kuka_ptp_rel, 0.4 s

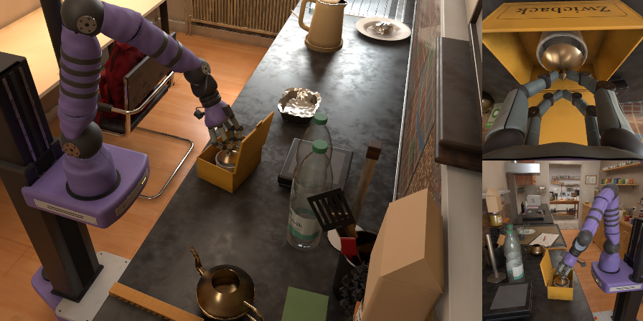R joints -4 8 36 128 -50 37 1, 451 185 100, 48 -11 -87, 22 98 0, 10, tips 18 -13 146, 18 14 146, -18 5 146, -18 -6 146. Torso joints 528. Camera 781 -762 933, -23 71 -66, 94 33 3

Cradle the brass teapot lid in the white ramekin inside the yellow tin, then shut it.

PTP_REL {A1 -0.74, A2 4.78, A3 0.15, A4 2.71, A5 -10.85, A6 -1.75, A7 11.54}
GRIP(0.0)
SET_index({index_x 0.0, index_y 0.1, index_z 0.9})
